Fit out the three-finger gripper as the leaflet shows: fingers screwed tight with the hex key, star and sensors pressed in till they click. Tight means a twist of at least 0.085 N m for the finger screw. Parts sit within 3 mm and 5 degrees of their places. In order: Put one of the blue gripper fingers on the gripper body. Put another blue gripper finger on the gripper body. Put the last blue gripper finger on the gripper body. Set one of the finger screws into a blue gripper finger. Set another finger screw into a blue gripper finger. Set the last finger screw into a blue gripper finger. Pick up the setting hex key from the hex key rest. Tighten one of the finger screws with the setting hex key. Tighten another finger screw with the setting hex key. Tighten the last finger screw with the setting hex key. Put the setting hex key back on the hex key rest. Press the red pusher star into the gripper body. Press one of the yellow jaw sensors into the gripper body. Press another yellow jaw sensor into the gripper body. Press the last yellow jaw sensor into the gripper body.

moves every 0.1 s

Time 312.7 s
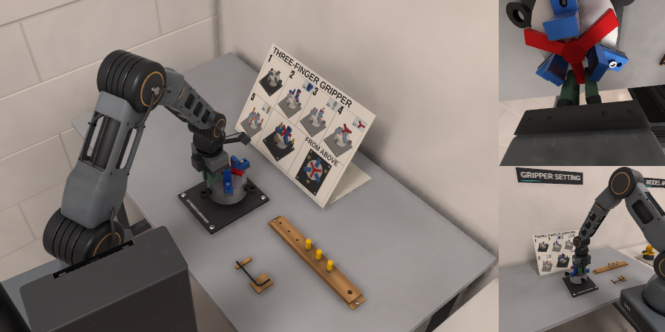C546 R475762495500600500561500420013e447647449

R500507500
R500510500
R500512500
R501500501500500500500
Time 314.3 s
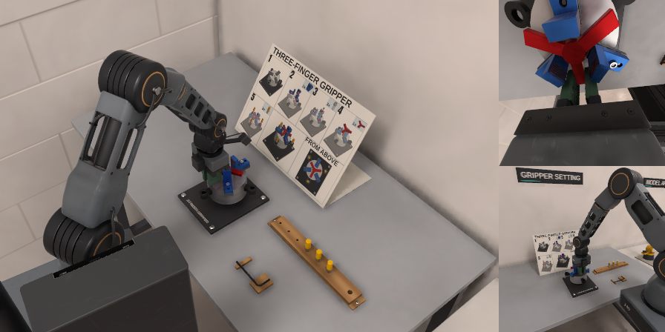C546 R475763495499600499561500421013e447648449

hold
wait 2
R500500500500500500513
hold
hold
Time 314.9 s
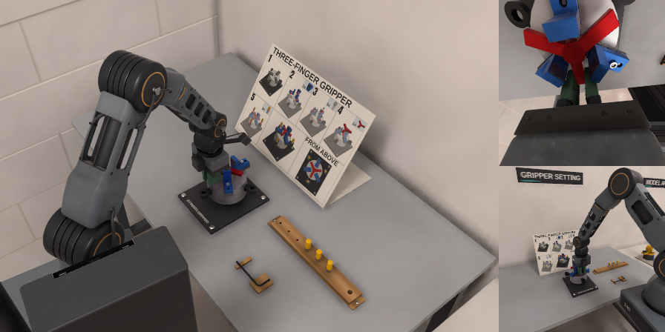C546 R475763495499600499561500421013e447648449

hold
hold
hold
R500495500
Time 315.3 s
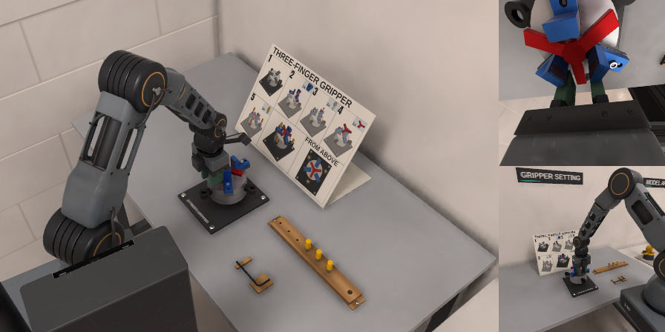C546 R475763495499600499561500421026e447648449

R500484500
R501471499
R504459497
R513462491500500500503
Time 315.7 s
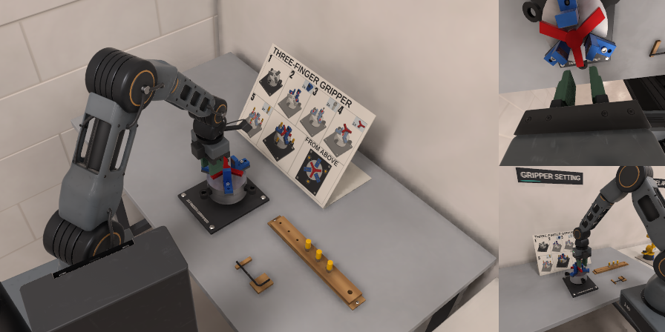C546 R476749494499600500561500421026e444642443

R529481481
R542502472500500499500
R546514470
R546518469
